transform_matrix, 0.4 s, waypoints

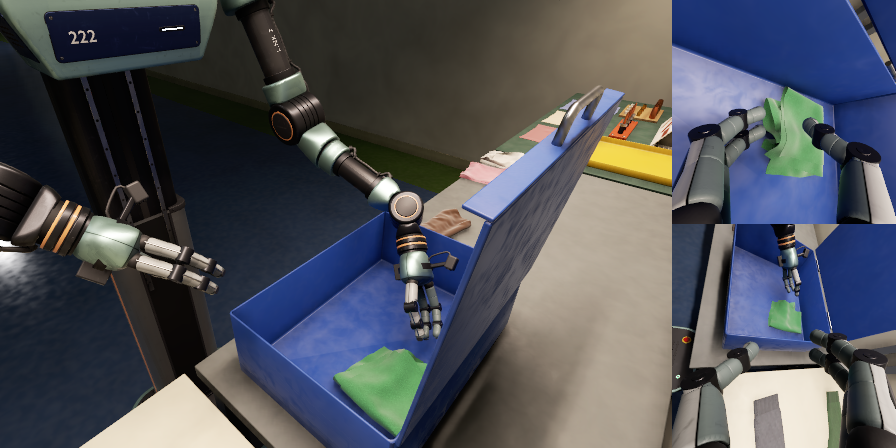R 406 -106 1112, 40 67 -63, 85 0 53, 56, tips 0 -37 146, 12 36 147, -12 36 147. L 591 209 899, 59 -48 -65, 2 -80 60, 40, tips 0 29 145, 12 -28 147, -12 -28 147. Base. Camera 820 -279 1458, -58 62 -54, 73 68 0
right matrix: -0.350 0.848 0.397 0.406 0.746 -0.003 0.665 -0.106 0.566 0.529 -0.632 1.112; gripper: 0.056; thumb: 0.000 -0.037 0.146; index: 0.012 0.036 0.147; middle: -0.012 0.036 0.147
left matrix: 0.809 0.022 0.588 0.591 0.367 -0.799 -0.475 0.209 0.459 0.600 -0.655 0.899; gripper: 0.040; thumb: 0.000 0.029 0.145; index: 0.012 -0.028 0.147; middle: -0.012 -0.028 0.147
base: 0.000 0.000 0.000

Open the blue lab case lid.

right matrix: -0.350 0.848 0.397 0.406 0.747 -0.004 0.665 -0.107 0.566 0.529 -0.632 1.112; gripper: 0.057
left matrix: 0.811 0.023 0.585 0.590 0.358 -0.810 -0.465 0.212 0.463 0.586 -0.665 0.907; gripper: 0.041; thumb: 0.000 0.030 0.145; index: 0.012 -0.029 0.146
